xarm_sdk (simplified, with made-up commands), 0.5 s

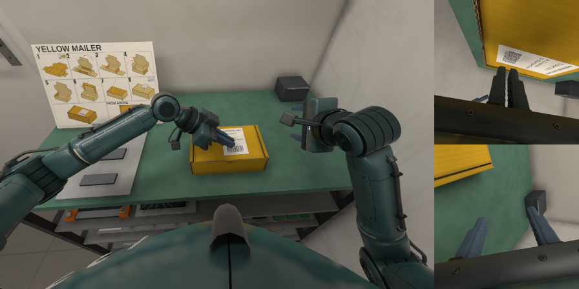R 478 -190 955, 80 8 -59, 58 8 81, 60. L 463 -16 884, 9 -76 -64, 99 14 -2, 6. Base. Head 3 47. Camera 109 4 1258, 67 3 -74, 5 -100 0
right.set_servo_cartesian([477.8, -189.8, 955.3, 126.1, 0.8, 96.3])
right.set_gripper_position(465)
left.set_servo_cartesian([462.6, -16.0, 883.7, -178.4, 50.0, 99.2])
left.set_gripper_position(43)
base.move(0.0, 0.0, 0.0)
head.move(2.9, 47.5)

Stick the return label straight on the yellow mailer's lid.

right.set_servo_cartesian([480.2, -211.6, 967.9, 126.1, 0.8, 96.3])
left.set_servo_cartesian([453.2, 79.2, 921.8, -178.6, 49.7, 98.8])
left.set_gripper_position(341)
base.move(-0.1, -0.1, 0.0)
